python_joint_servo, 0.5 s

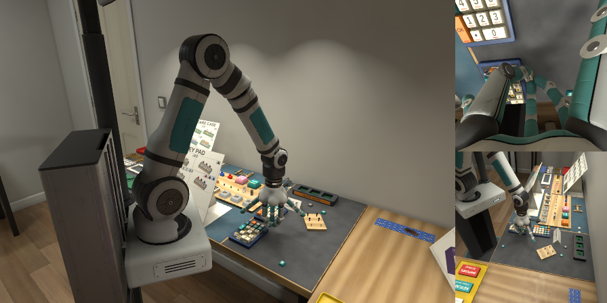R joints -19 18 129 0 32 134, 440 129 63, 1 0 -100, -42 -91 -1, 12, tips 0 -14 147, 111 -36 131, 8 11 146, -8 12 147, -111 -36 131. Torso joints 667. Base. Camera 55 -645 644, 26 90 -34, 96 -28 -2
arm.servo_j([-0.325, 0.319, 2.254, 0.001, 0.559, 2.330])
arm.gripper.move(0.012)
arm.move_thumb(0.000, -0.014, 0.147)
arm.move_index(0.111, -0.036, 0.131)
arm.move_middle(0.008, 0.011, 0.146)
arm.move_ring(-0.008, 0.012, 0.147)
arm.move_little(-0.111, -0.036, 0.131)
torso.move(0.667)
base.move(0.000, 0.000, 0.000)

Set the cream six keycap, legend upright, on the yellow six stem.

arm.servo_j([-0.365, 0.228, 2.446, -0.001, 0.469, 2.559])
arm.gripper.move(0.011)
arm.move_thumb(0.000, -0.013, 0.146)
arm.move_index(0.111, -0.037, 0.131)
arm.move_ring(-0.008, 0.011, 0.146)
base.move(0.000, 0.000, -0.001)
